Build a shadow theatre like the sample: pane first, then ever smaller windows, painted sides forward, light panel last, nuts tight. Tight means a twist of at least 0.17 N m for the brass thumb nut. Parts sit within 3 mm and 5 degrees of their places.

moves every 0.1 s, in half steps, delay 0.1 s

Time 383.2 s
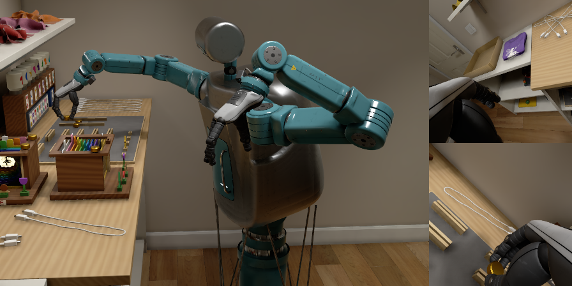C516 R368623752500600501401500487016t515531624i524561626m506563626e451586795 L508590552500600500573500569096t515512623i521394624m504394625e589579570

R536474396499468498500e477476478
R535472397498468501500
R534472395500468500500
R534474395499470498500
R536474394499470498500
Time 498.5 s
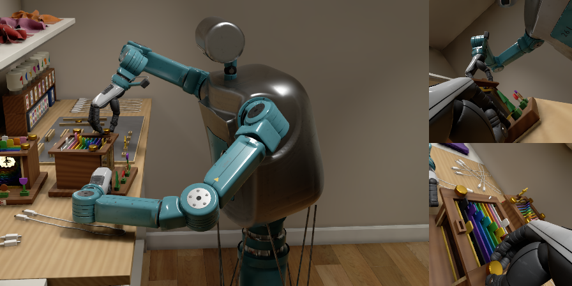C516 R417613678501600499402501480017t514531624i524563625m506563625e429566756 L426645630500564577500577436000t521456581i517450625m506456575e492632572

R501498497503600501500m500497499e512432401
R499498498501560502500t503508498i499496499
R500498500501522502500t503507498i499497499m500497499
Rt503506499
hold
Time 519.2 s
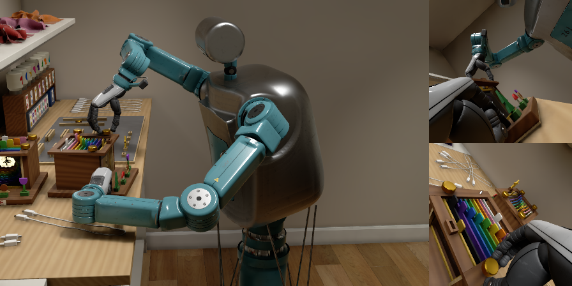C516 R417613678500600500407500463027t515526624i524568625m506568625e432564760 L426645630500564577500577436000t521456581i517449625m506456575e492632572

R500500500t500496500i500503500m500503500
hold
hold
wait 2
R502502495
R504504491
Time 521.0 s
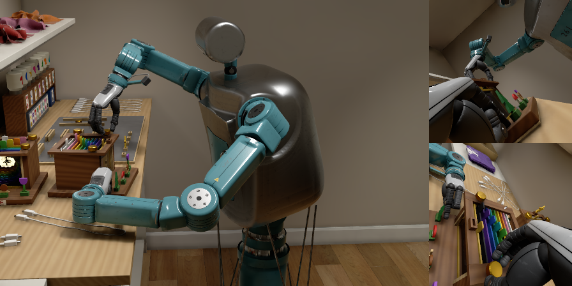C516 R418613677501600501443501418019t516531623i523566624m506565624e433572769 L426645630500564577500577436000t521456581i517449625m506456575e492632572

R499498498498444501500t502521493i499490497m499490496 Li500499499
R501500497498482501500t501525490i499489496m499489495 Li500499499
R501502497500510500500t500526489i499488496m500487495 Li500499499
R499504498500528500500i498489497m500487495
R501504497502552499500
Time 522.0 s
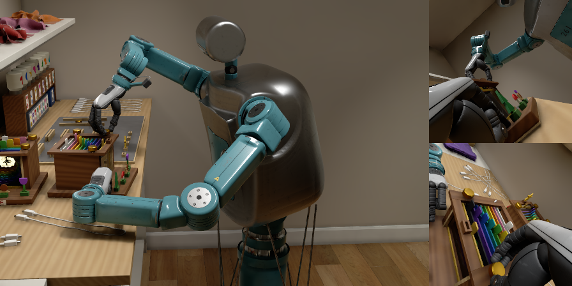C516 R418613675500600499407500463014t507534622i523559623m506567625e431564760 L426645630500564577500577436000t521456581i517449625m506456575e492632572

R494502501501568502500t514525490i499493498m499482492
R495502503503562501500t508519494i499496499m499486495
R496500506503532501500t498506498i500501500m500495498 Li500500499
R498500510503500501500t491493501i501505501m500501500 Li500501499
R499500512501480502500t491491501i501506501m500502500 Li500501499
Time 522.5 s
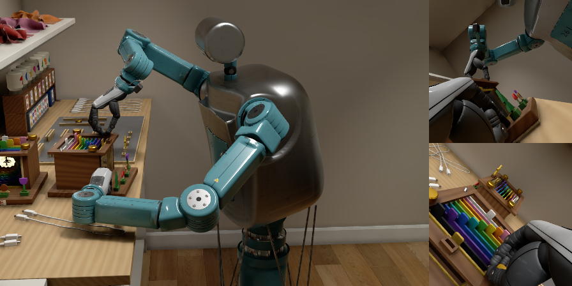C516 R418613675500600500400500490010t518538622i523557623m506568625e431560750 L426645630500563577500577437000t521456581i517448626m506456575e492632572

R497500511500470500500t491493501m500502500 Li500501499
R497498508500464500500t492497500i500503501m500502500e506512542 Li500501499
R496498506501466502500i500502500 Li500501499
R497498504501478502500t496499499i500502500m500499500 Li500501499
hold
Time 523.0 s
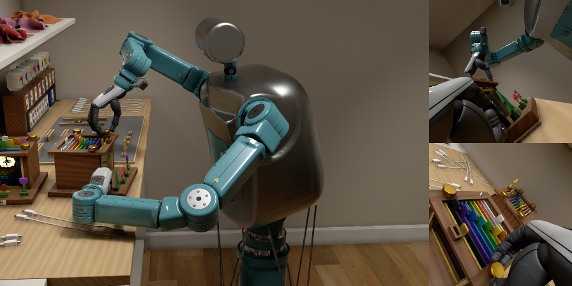C516 R417613677500600500407500464022t507530622i524564624m506570626e432563759 L426645631500564577500577436000t521456581i517449625m506456575e492633572

Rt499500499i499500500 Li500502499
R500500500t501500500m500499500
R500498500
R500482500i500499500
R497466504t502495501i500503500m500503500
R490460528500502500500t504493502i501507501m500504500
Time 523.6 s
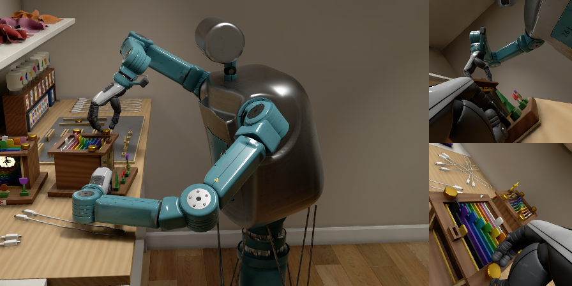C516 R417608677500600500407500464025t508528622i523565624m506570625e432562759 L426645630500563577500577437000t521456581i517449625m506456575e492633572

R476466555500504500500t506493502
R465486581500508500500e528516576
R457508596500512500500t504498501i500502501
R456520603500514500500 Li500501499
R456526603502516499500 Li500501499
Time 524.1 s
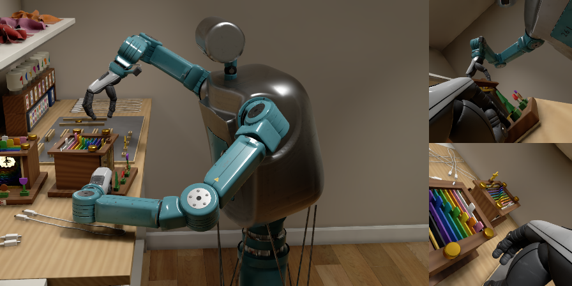C516 R409607698500600499404500472035t514522624i524572625m506572625e440568779 L426645630500563577500577437000t521456581i517450625m506456575e492632572

R455526602502516499500t501499500 Li500501499
R457526601500516500500 Li500501499
R458526602500518500500 Li500501499
R456526603501518502500 Li500501499
R455526602503518501500 Li500501499
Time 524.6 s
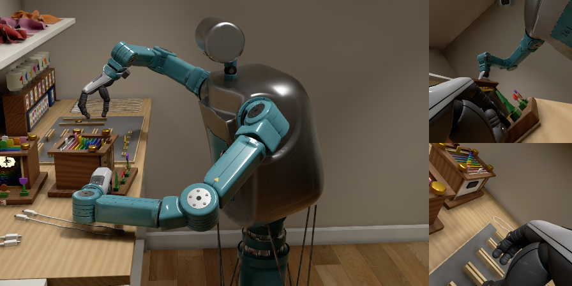C516 R398614726500600499401500487036t515521624i524572626m506572625e453582795 L426645630500563577500577437000t521456581i517450625m506456575e492632572

R455526602502518499500 Li500501499
R457526601500520500500
R457526601500520500500 Li500500499
R455526602501520502500 Li500500499
R455526602501518502500 Li500500499
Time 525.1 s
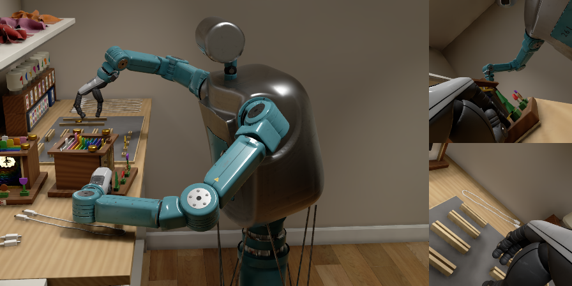C516 R387621754500600500400500505036t515521624i524572626m506572625e463590803 L426645630500563577500577437000t521456581i517450625m506456575e492632572

R458526602500518500500 Li500500499
R458526602502518499500 Li500500499
R455526602503518501500 Li500500499
R455524600501518502500 Li500500499
R457526601501518502500 Li500500499
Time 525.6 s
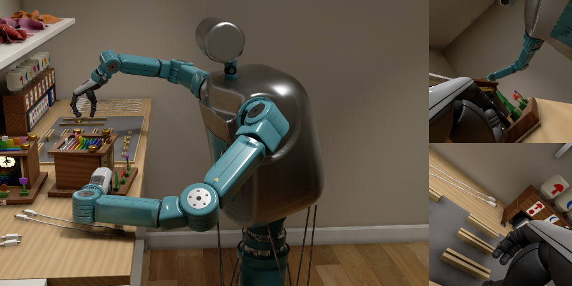C516 R376628782501600500402501521036t515521624i524572626m506572625e467592804 L426645630500564577500577436000t521456581i517450625m506456575e492632572

R457526601501516502500
R455526602500514500500
R455526600500512500500 Li500500499
R459524595501510502500e468490485 Li500500499
R463522586501508502500e463486481 Li500499499
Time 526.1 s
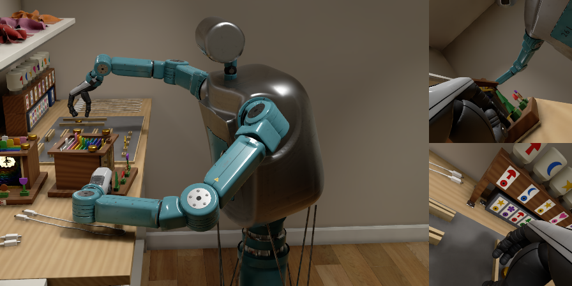C516 R366635809501600499406501533036t515521624i524572626m506572625e461591802 L426645630500564577500577436000t521456581i517450625m506456575e492632572

R470514565501506502500e466486482 Li500499499
R478510540
R487504518
hold
hold
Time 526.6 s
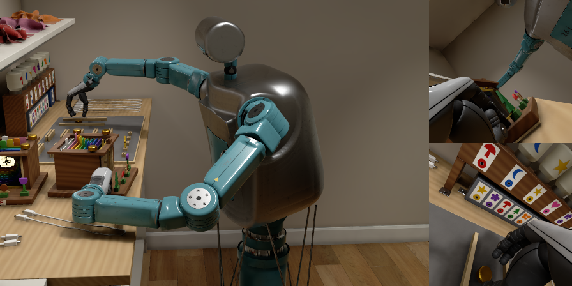C516 R362637820500600500407500535036t515521624i524572626m506572625e455589798 L426645630500564577500577436000t521456581i517449625m506456575e492632572

hold
hold
R501516497
R501532497
R502536499
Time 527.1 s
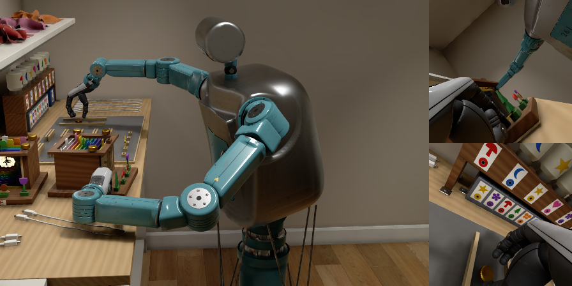C516 R362642820500600500406500535036t515521624i524572626m506572625e456590798 L426645630500564577500577436000t521456581i517449625m506456575e492632572

R500530500
R499518498
R499506498
hold
Rt500503500i500496500m500497500
Rt500505500i500494500m500495500
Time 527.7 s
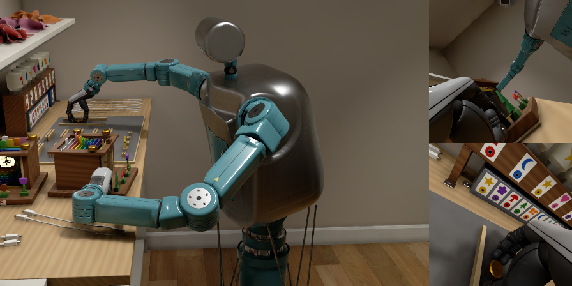C516 R362645819500600500407500535036t515521624i524572626m506572625e456591798 L426645630500564577500577436000t521456581i517449625m506456575e492632572

Rt500505500i500494500m500495500
Rt500505500i500494500m500495500
Rt500504500i500494500m500495500
Rt500504500i500494500m500495500
Rt500504500i500494500m500495500
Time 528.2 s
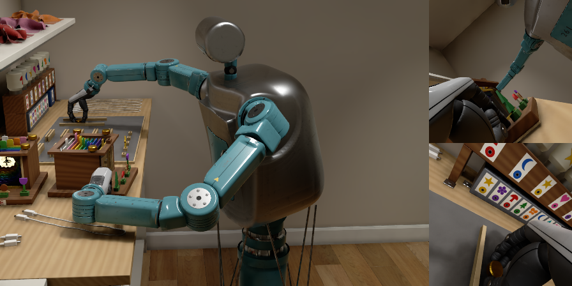C516 R362645819500600500406500535020t515528625i524562626m506564626e456591798 L426645630500564577500577436000t521456581i517449625m506456575e492632572

Rt500499500i500499500m500494500
Rt500504499i499497499m500498499
Rt501511497i499495498m500497498
Rt501517495i499493497m500496497
Rt501513497i499495498m500496498
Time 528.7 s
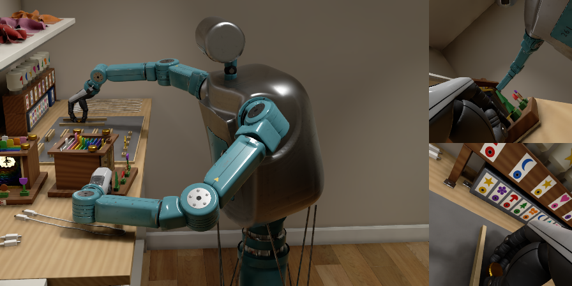C516 R362645819500600500406500535017t515529624i524560625m506562625e456591798 L426645630500564577500577436000t521456581i517449625m506456575e492632572

R500498500i499494498m500494498
R500482500
R500464500t502512497i499493498
R497458499
R497464499t502513496
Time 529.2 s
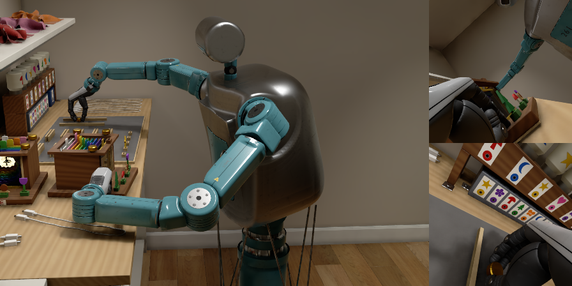C516 R362640819500600500406500535016t515529624i524560625m507562625e456590798 L426645630500564577500577436000t521456581i517449625m506456575e492632572

R500480500
Rt501514496m499493497
R500500500i498493498
hold
Ri498492498
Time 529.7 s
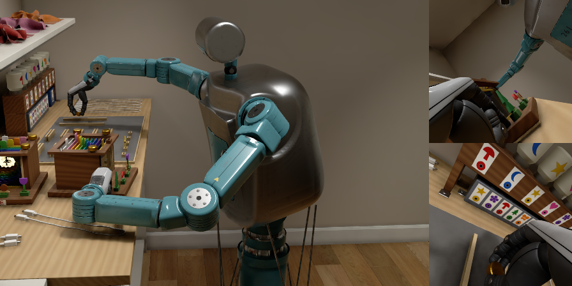C516 R362636819500600500406500535016t515530624i524560626m506562625e456589798 L426645630500564577500577436000t521456581i517449625m506456575e492632572

Rt502515496
R503498487
R507494465
R510488436500494500500m500492497
R515482411500486500500i498491497
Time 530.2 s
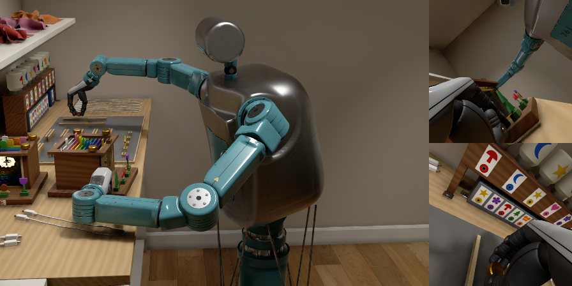C516 R363635812500600500406500534016t516530624i524560626m506562625e458590800 L426645630500564577500577436000t521456581i517449625m506456575e492632572

R519478398500480500500 Li500499500
R520478395500476500500
R519480393499472498500t501516495
R519480393499468498500
R519480393499466498500
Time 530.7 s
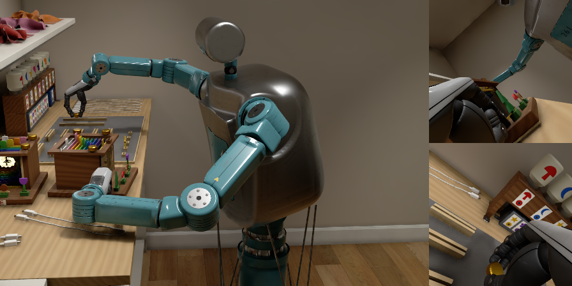C516 R367630787500600500401500514016t516530624i524560626m506561625e461590801 L426645630500564577500577436000t521456581i517449625m506456575e492632572

R519480393499464498500
R519480393500464500500e486484491 Le499500498
R519480393498464501500
R518478399497462499500
R518480399499462498500 Li499499499
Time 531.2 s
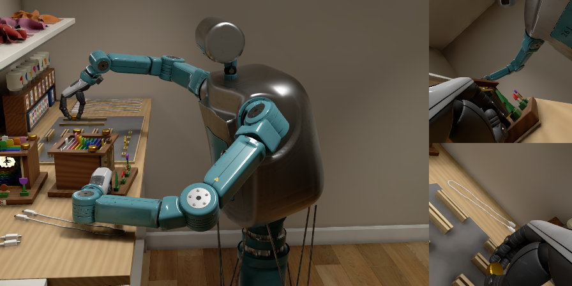C516 R372624758500600500402500481016t515530624i524560626m506561625e457587799 L426645630500563577500577437000t521456581i517449625m506456575e492632572

R519480401500462500500
R518482403500462500500
R516482404499462498500
R518482403499462498500e468476465
R518480403498462501500e467474463
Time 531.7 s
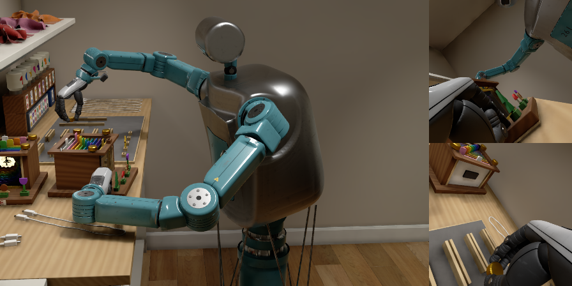C516 R376619732500600501414501448016t515530624i524560626m506561625e448582792 L426645630500564577500577436000t521456581i517449625m506456575e492632572

R518480403498464501500e466476461
R516482404499464498500e463478454
R517480401500462500500
R518480399500462500500 Li500500499
R518482399500462500500 Li500500499
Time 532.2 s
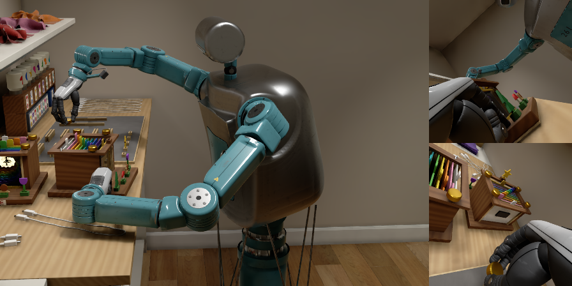C516 R381613703500600501440501420016t515530624i524560626m506561625e437576779 L426645630500564577500577436000t521456581i517449625m506456575e492632572

R517480397497462499500e461484432 Li500500499
R519480396497464499500e466482425 Li500500499
R520480395500464500500e470484419
R522482394500466500500
R524484393498466501500
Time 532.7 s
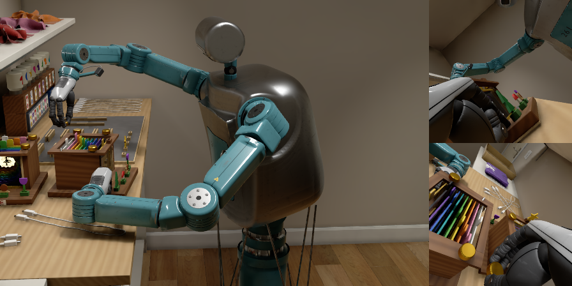C516 R385608675500600500470501404016t515530624i524560626m506561625e428572757 L426645630500564577500577436000t521456581i517449625m506456575e492632572

R525486395498468501500
R525488395500470500500e487496401
R525488395500472500500e494494393
R522496399500476500500e502502400
R520506407498482501500t500516496i499492497e506504402
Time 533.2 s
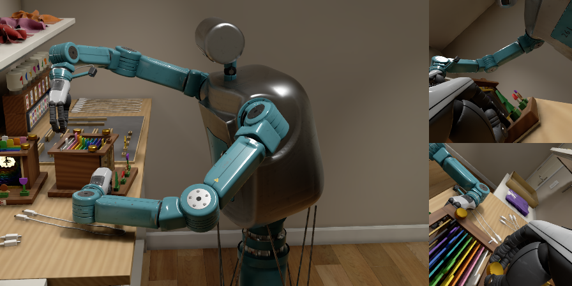C516 R391605649501600500495500400016t515530624i524560626m506561625e424571730 L426645630500564577500577436000t521456581i517449625m506456575e492632572

R512522431500488500500
R503528462
R501526488
R499514498498500501500
hold
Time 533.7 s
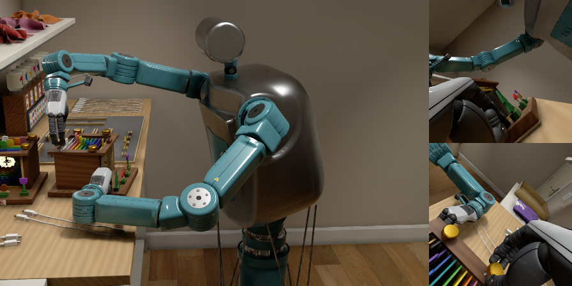C516 R393610637500600500503500400016t514529625i524559625m506562625e425574721 L426645630500563577500577437000t521456581i517450625m506456575e492632572

hold
Li500499499
R501502497
R503508496
R503514496t503516495
R501514497
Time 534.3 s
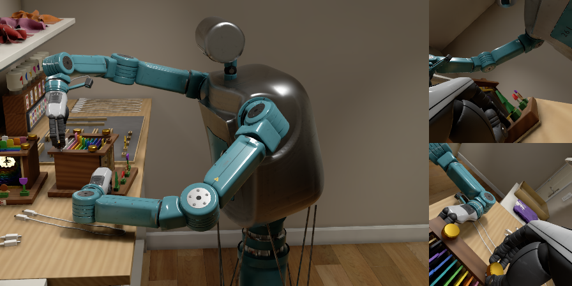C516 R393612636500600500503500400016t514529625i524559625m506562625e424575721 L426645630500564577500577436000t521456581i517449625m506456575e492632572

R499510498
R500504500
hold
hold
R500502500500512500500t501512496i499495498m500494497
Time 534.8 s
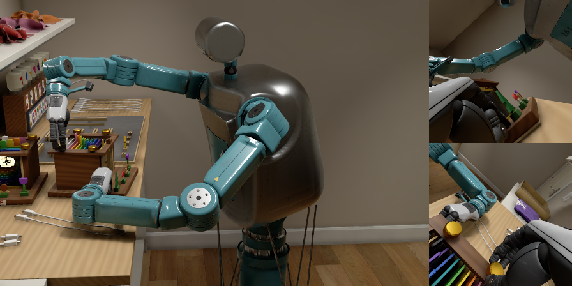C516 R393613636500600500502500400016t515530624i524559625m506561625e424576721 L426645630500563577500577437000t521456581i517449625m506456575e492632572

R500500500500528500500t500504499i500498499m500498499
R500500500500554500500t500499500i500501500m500501500e507454526
R500500500502580499500t501500500
R500500500500592500500
R500502500500594500500e539422484
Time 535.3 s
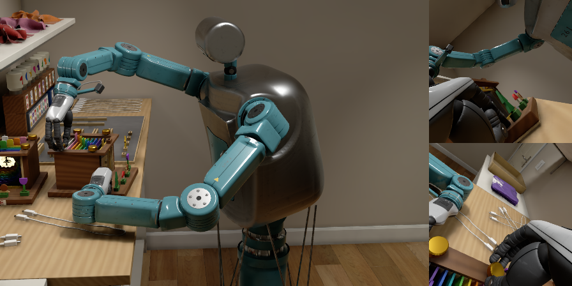C516 R393613636500600500450500413019t514528624i524560625m507564626e428564726 L426645630500563577500577437000t521456581i517449625m506456575e492632572

R500502500500596500500m500498500
R500500500500602500500m500497499e541454441
R500500500500608500500i500499500e533484429
R500500500500610500500t500501500m499495499 Li500500499
R501500497500608500500t500496500i499505500m499502499e522534408
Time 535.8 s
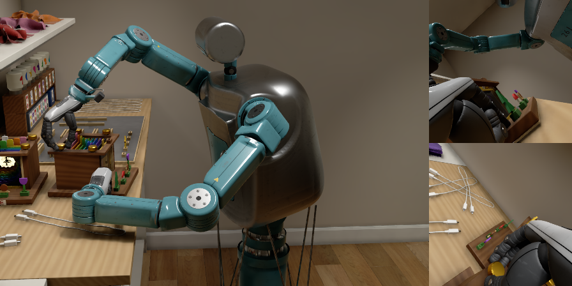C516 R393613636500600500401500489019t515529624i525561626m507564626e437554709 L426645630500563577500577437000t521456581i517449625m506456575e492632572

R503500496500608500500i500508499e513568403
R504504500500568500500i499509499m500503498e495570442
R505506502501484497500t500499500i500504500e461548525 Le502504499
R499502503501416497500 Li500500499
R498498501499390498500i500499500 Li500500499
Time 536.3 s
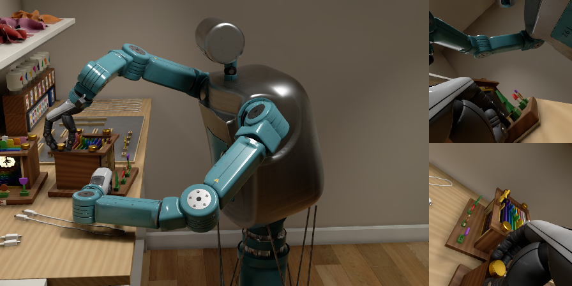C516 R393613636500600500400500508029t515525624i524569625m506568624e432566706 L426645630500564577500577436000t521456581i517449625m506456575e492632572

R502500499500386500500i500499500 Li500500499
R500502500500386500500m500500501
R498502501499390498500e473538566
R498502501499394498500
R497500499499400498500t500503500i500497500m500497500
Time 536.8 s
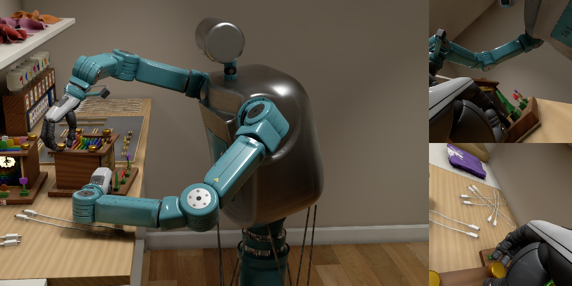C516 R394613636500600501441500419028t515525624i524568625m506568625e424574726 L426645630500564577500577436000t521456581i517450625m506456575e492632572

R496502500499402498500t500505500i500495500m500495500
R497500499499406498500i500495500 Li500499499
R499502498498466501500t501504499i500499499m500499499
R501502497501542502500t501511497i499497499m500497498e501480524
R500500500501586502500t501514496i499496499m500496498
